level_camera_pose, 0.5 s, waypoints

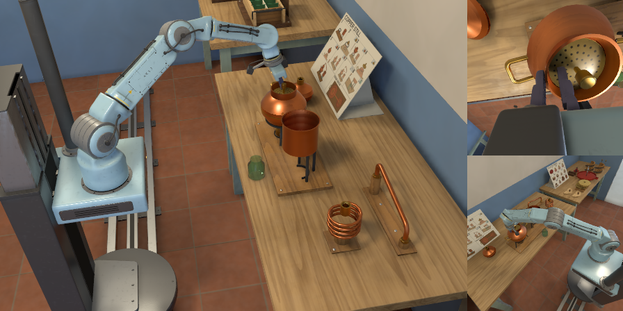R 119 979 1654, 26 97 0, 18 -5 -98, 18. Base. Camera 1176, -3 62 78, 100 6 0
R530745664526597500518495402018 B500500500

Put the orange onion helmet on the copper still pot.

R530738664526596500518495402018
